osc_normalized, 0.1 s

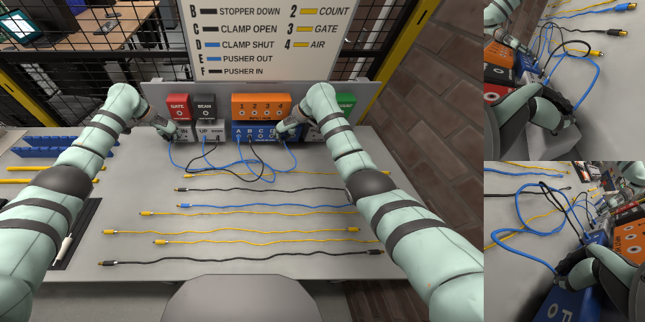R 621 -160 67, 19 -16 -97, 0 99 -16, 6, tips 13 30 104, 21 47 105, 6 50 106. L 620 271 66, 20 16 -97, 1 99 16, 6, tips 14 -30 104, 21 -47 106, 6 -50 106. Base. Head 0 45. Camera 128 1 552, 62 0 -78, 0 -100 0

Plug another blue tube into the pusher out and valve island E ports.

[0.002, -0.003, -0.003, 0.001, -0.003, 0.002, 1.00, 0.000, 0.000, 0.000, 0.000, 0.000, 0.000, 0.000, 0.000, 0.000, 0.000, 0.000, 0.000, 0.000, 0.000, 0.000, 1.00, 0.000, 0.000, 0.000, 0.000, 0.000, 0.000, 0.000, 0.000, 0.000, 0.000, 0.000, 0.000, 0.000, 0.000]
